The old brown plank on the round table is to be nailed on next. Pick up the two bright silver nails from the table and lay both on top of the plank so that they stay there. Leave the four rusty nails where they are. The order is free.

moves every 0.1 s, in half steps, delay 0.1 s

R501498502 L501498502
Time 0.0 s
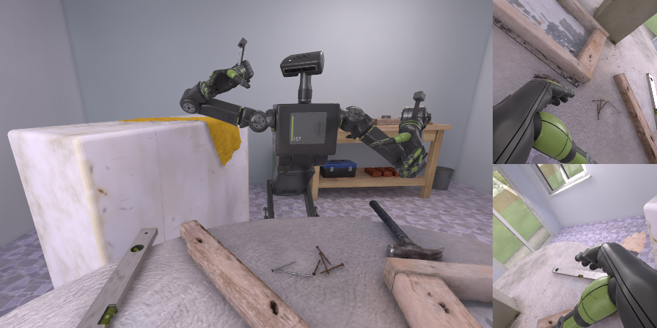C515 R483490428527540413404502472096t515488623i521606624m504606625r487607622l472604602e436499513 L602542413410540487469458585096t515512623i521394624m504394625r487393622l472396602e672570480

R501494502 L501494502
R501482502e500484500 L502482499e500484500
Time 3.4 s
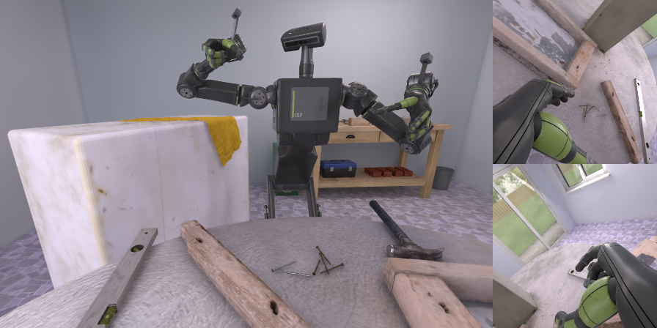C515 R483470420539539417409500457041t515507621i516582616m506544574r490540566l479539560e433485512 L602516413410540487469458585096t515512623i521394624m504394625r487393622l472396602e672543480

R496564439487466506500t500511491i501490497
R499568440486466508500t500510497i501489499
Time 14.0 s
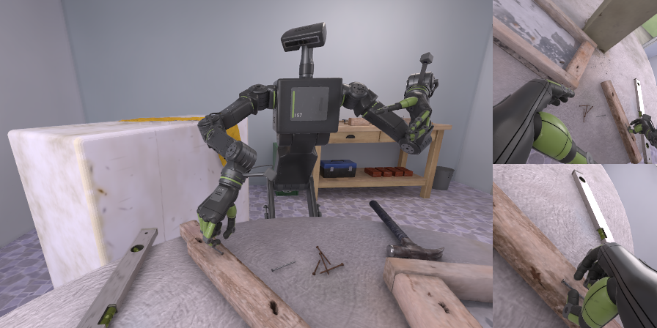C515 R482584369500600500443500418007t517532606i518563608m507544574r490540566l479539560e465524460 L602516413410540487469458585096t515512623i521394624m504394625r487393622l472396602e672543480

R555490495500462500500
R555498495500462500500
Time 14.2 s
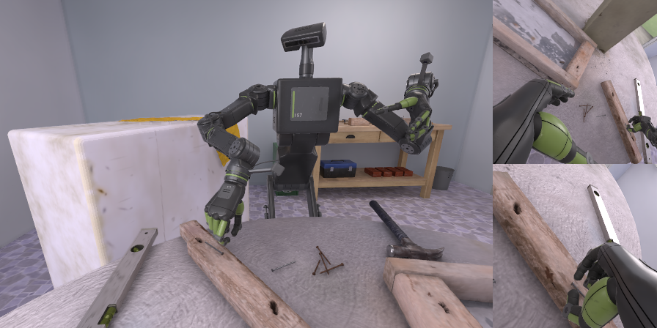C515 R487582368500600500455500411007t517532606i518563608m507544574r490540566l479539560e464524460 L602516413410540487469458585096t515512623i521394624m504394625r487393622l472396602e672543480

R555500495500462500500
R554504497500462500500
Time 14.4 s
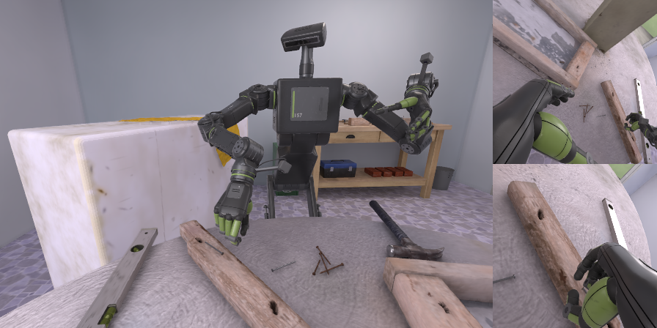C515 R493582368500600500468500405007t517532606i518563608m507544574r490540566l479539560e465524459 L602516413410540487469458585096t515512623i521394624m504394625r487393622l472396602e672543480

R553506495500462500500
R553510495499464498500
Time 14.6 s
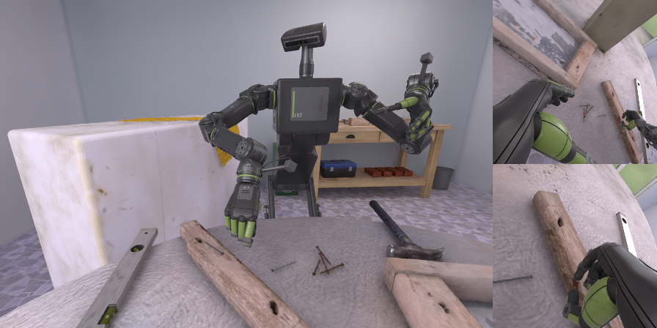C515 R499583367499600500482500402007t517532606i518563608m507544574r490540566l479539560e466524458 L602516413410540487469458585096t515512623i521394624m504394625r487393622l472396602e672543480

R553512495499464498500
R547516497500466500500
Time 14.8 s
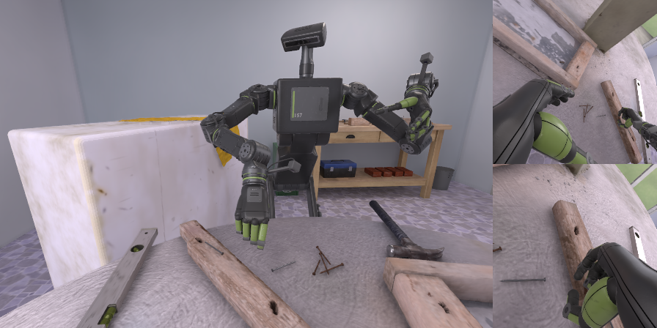C515 R505584366500600500496500400007t517532606i518563608m507544574r490540566l479539560e468524457 L602516413410540487469458585096t515512623i521394624m504394625r487393622l472396602e672543480

R539516497500470500500
R526514499500478500500
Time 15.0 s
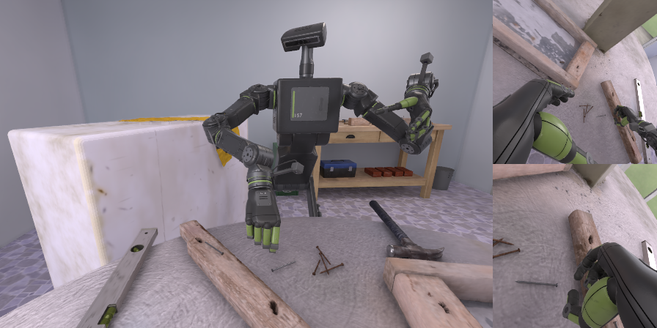C515 R511586366500600500510500400007t517532606i518563608m507544574r490540566l479539560e470525456 L602516413410540487469458585096t515512623i521394624m504394625r487393622l472396602e672543480

R516510501499486498500
R506506501
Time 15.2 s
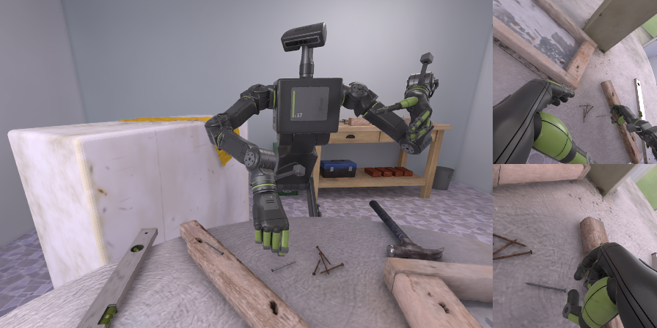C515 R514588365500600500518500402007t517532606i518563608m507544574r490540566l479539560e472525455 L602516413410540487469458585096t515512623i521394624m504394625r487393622l472396602e672543480

R501500502500498500500
hold
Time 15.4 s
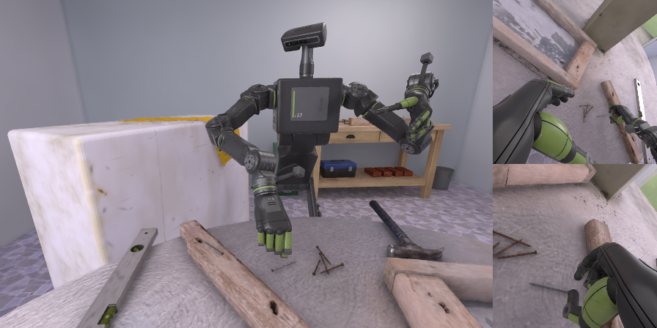C515 R515589365500600500521500402007t517532606i518563608m507544574r490540566l479539560e473526455 L602516413410540487469458585096t515512623i521394624m504394625r487393622l472396602e672543480

hold
R502506503
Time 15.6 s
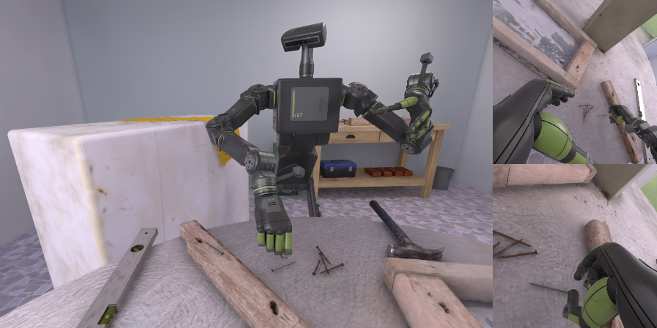C515 R515589365500600500522500402007t517532606i518563608m507544574r490540566l479539560e473526455 L602516413410540487469458585096t515512623i521394624m504394625r487393622l472396602e672543480

R505514504
R509526506
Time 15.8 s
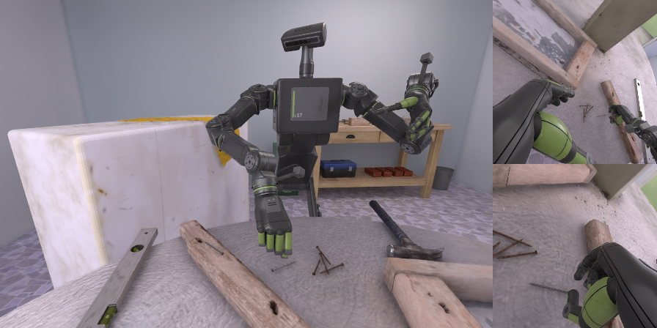C515 R515589365500600500522500402007t517532606i518563608m507544574r490540566l479539560e473526455 L602516413410540487469458585096t515512623i521394624m504394625r487393622l472396602e672543480

R511536505
R506538505
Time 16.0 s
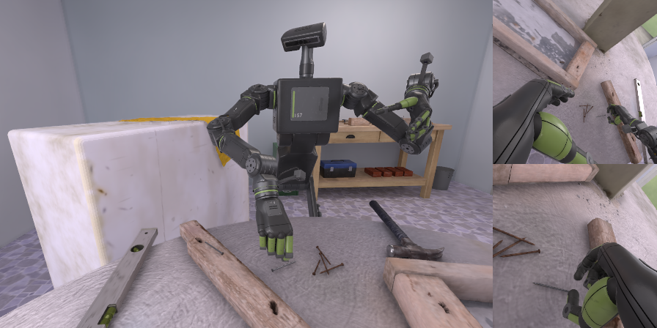C515 R516592365500600500522500402007t517532606i518563608m507544574r490540566l479539560e474527455 L602516413410540487469458585096t515512623i521394624m504394625r487393622l472396602e672543480

R502534503
R502528503
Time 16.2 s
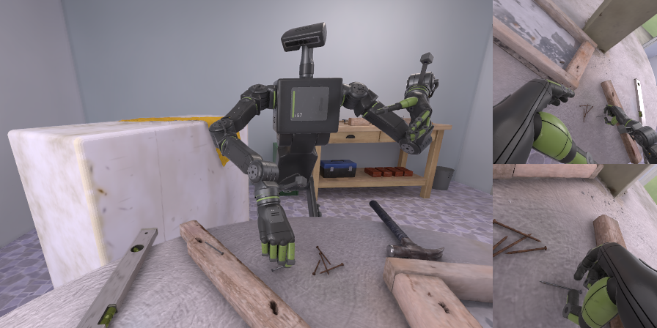C515 R517597366500600500522500402007t517532606i518563608m507544574r490540566l479539560e476529455 L603516413410540487469458585096t515512623i521394624m504394625r487393622l472396602e672543480

R501518502
R498510501
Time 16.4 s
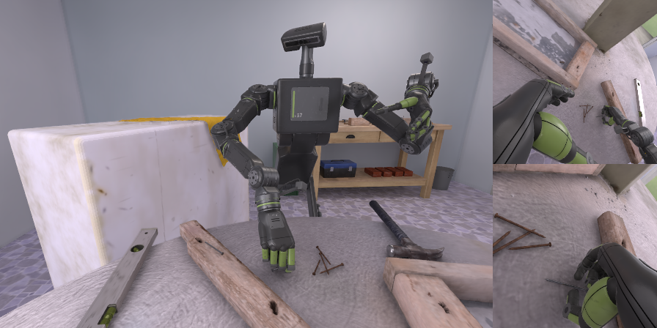C515 R517600366500600500522500402007t517532606i518563608m507544574r490540566l479539560e477530455 L602516413410540487469458585096t515512623i521394624m504394625r487393622l472396602e672543480

R500506503
hold
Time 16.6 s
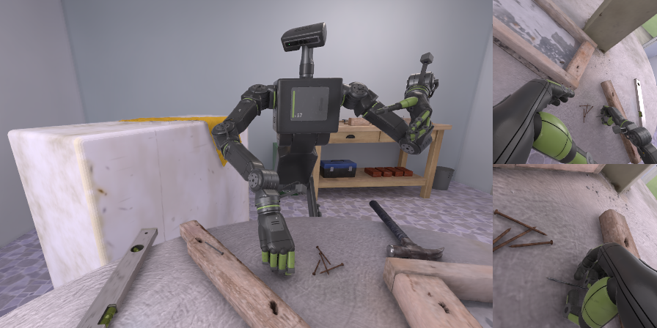C515 R517601366500600500521500402006t517532606i518562608m507544574r490540566l479539560e478531455 L602516413410540487469458585096t515512623i521394624m504394625r487393622l472396602e672543480

hold
Rt500505500i500496500
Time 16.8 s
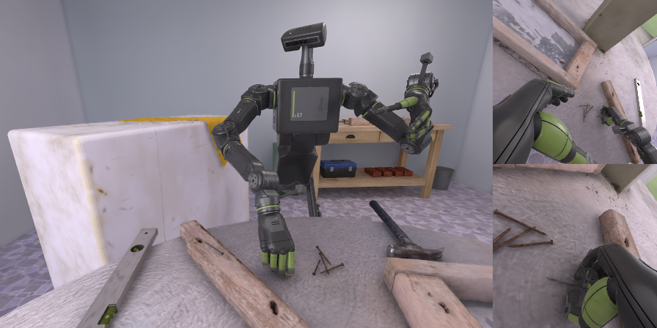C515 R517602366500600500521500402006t517532606i518562607m507544574r490540566l479539560e478531455 L602516413410540487469458585096t515512623i521394624m504394625r487393622l472396602e672543480

hold
Ri500496500
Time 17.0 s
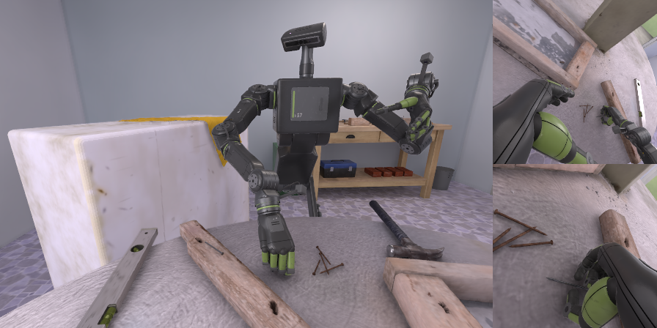C515 R517602366500600500521500402003t517534606i518561607m507544574r490540566l479539560e478531455 L603516413410540487469458585096t515512623i521394624m504394625r487393622l472396602e672543480

Ri500496501
Ri500496501
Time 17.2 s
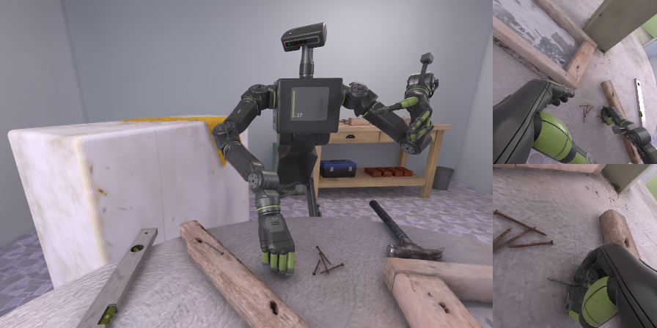C515 R517602365500600500521500402000t517536606i518559607m507544574r490540566l479539560e478531455 L603516413410540487469458585096t515512623i521394624m504394625r487393622l472396602e672543480

Rt500501500i500496500
R498504504t500496500i500495500
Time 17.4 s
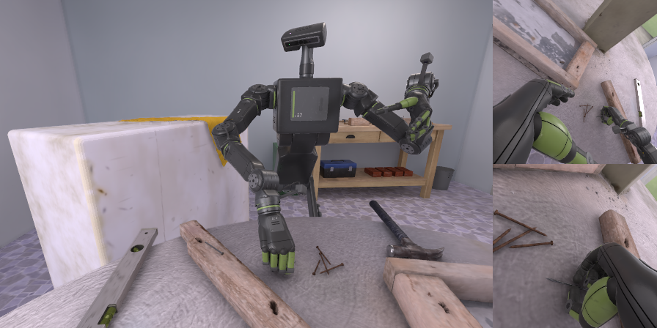C515 R517601365500600500521500402000t517537606i518557608m507544574r490540566l479539560e478531455 L603516413410540487469458585096t515512623i521394624m504394625r487393622l472396602e672543480

Ri500495500
Rt500499500i500500501
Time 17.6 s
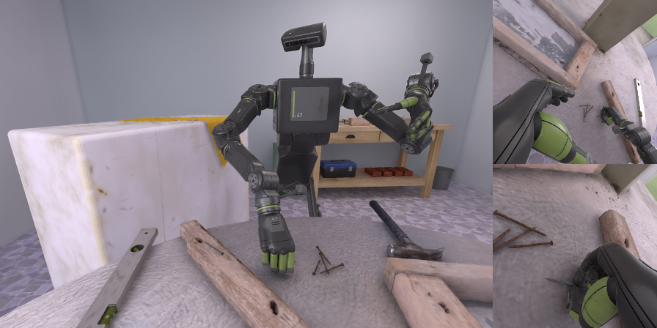C515 R517601365500600499522499402000t517535606i519554607m507544574r490540566l479539560e478531454 L603516413410540487469458585096t515512623i521394624m504394625r487393622l472396602e672543480

Rt500503499i500500499m500500499r500500499l500500499
Rt501505498i501498498m500500497r500500497l501500497
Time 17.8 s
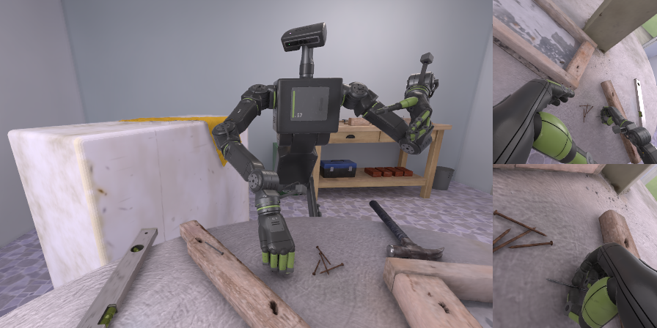C515 R517602365500600500521500402000t517535606i519553607m507544574r490540566l479539560e478531454 L603516413410540487469458585096t515512623i521394624m504394625r487393622l472396602e672543480

Rt501504499
Ri500498500m500500497r500500497l501501497
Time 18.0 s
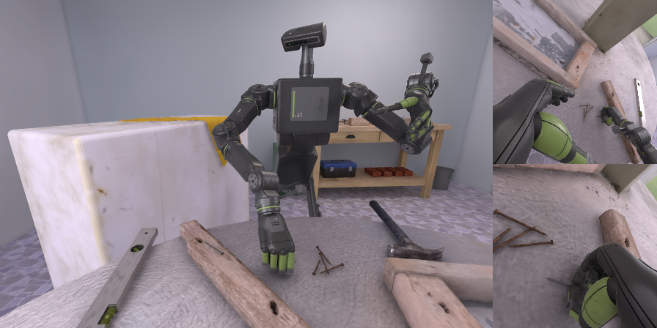C515 R517602365500600500521500402000t518538605i520553606m507544572r490540564l479539558e478531454 L602516413410540487469458585096t515512623i521394624m504394625r487393622l472396602e672543480

Rt500502500m500500497r500500497l501501497
R499500506m500500497
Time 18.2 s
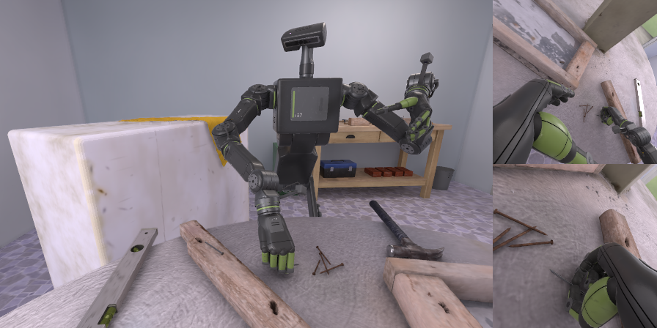C515 R517602365500600500522500402000t518538605i519552606m507544571r490540563l479539556e478531455 L602516413410540487469458585096t515512623i521394624m504394625r487393622l472396602e672543480

R498494504t500502499m500500497r500500497l500500498
R498486504t500502499i500497499m500500497l500501498
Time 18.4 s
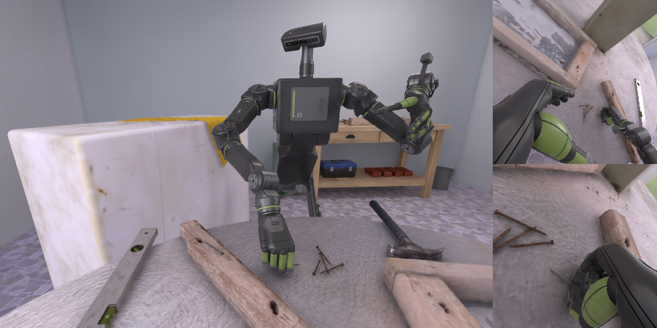C515 R517602366500600500522500402000t518538605i519552607m507544569r490540561l479540555e478531455 L603516413410540487469458585096t515512623i521394624m504394625r487393622l472396602e672543480

R500476503t500503499m500500497r500501498
R501470502m500500497r500501498l500501499
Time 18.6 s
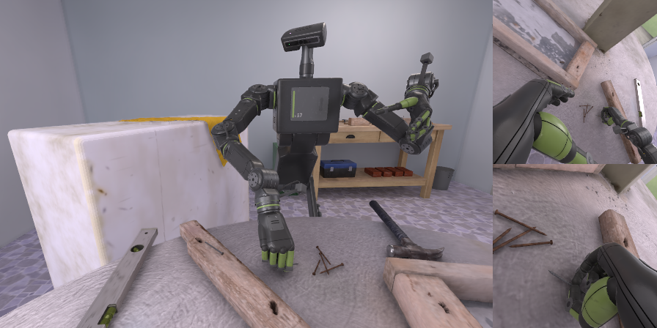C515 R517600366500600500522500402000t518538605i519552607m507544567r490540559l479540553e477531455 L602516413410540487469458585096t515512623i521394624m504394625r487393622l472396602e672543480

R498464501m500501498l500501499
R498458501r500501499
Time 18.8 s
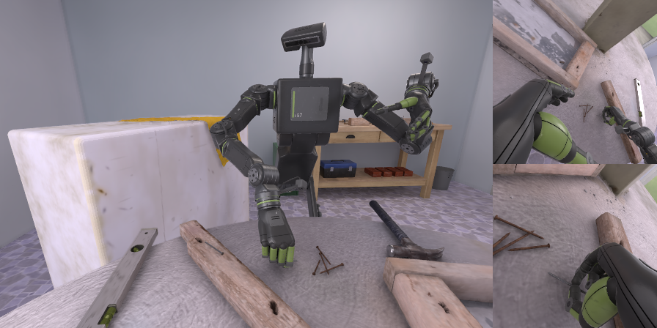C515 R517597366500600500522500402000t518539605i519552607m507544565r490541558l479541553e476530455 L602516413410540487469458585096t515512623i521394624m504394625r487393622l472396602e672543480

R497456500i501497498
R493460497
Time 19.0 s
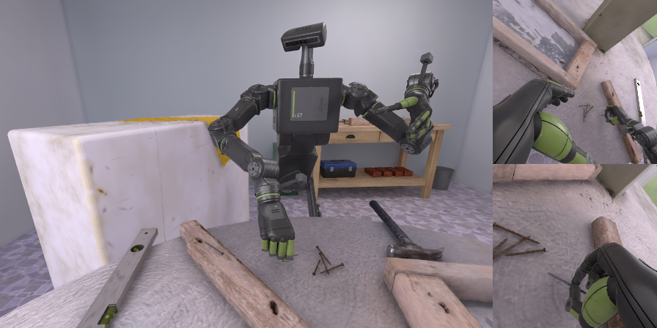C515 R517593366500600500521500402000t518539605i519552607m507545564r490541558l478541552e475528455 L602516413410540487469458585096t515512623i521394624m504394625r487393622l472396602e672543480

R494472499e496496501
hold
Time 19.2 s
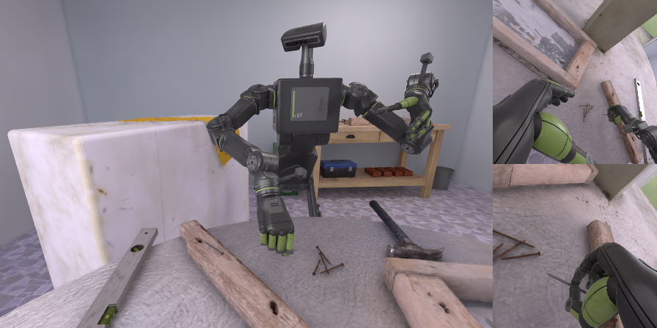C515 R516589365500600500521500402000t518539605i520552607m507545564r490542558l478541552e473526454 L602516413410540487469458585096t515512623i521394624m504394625r487393622l472396602e672543480

R500498503
hold
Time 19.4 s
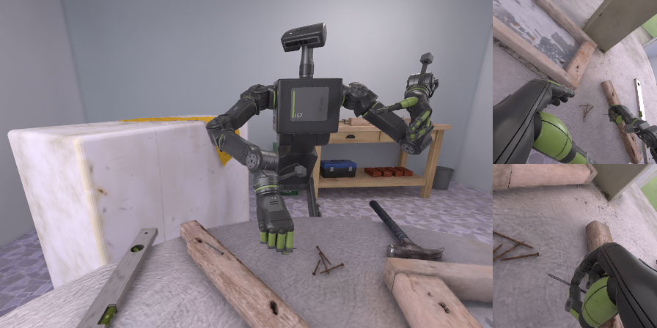C515 R516588365500600500521500402000t518539605i520552607m507545564r490542558l478541552e473526455 L602516413410540487469458585096t515512623i521394624m504394625r487393622l472396602e672543480

hold
R496494501500504500500
R490490497500510500500
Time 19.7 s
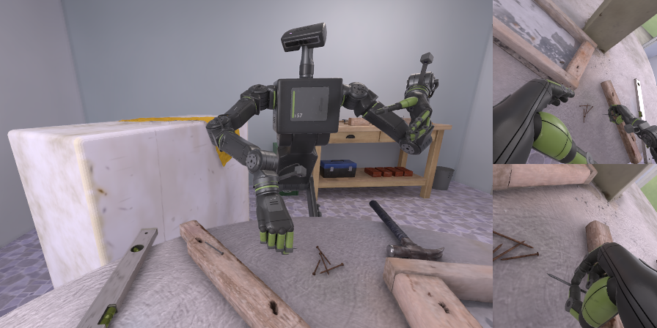C515 R516588365500600500521500402000t518539605i520552607m507545564r490542558l478541552e473526455 L602516413410540487469458585096t515512623i521394624m504394625r487393622l472396602e672543480

R483484493500518500500
R476482490500524500500
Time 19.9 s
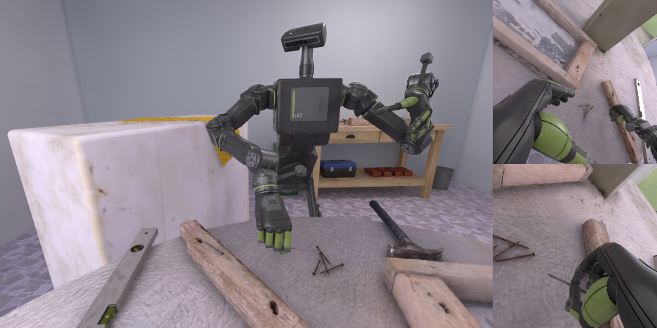C515 R514587365500600500516500401000t518539605i520552607m507545564r490542558l478541552e473526454 L602516413410540487469458585096t515512623i521394624m504394625r487393622l472396602e672543480

R468482489500530500500
R462482485500536500500
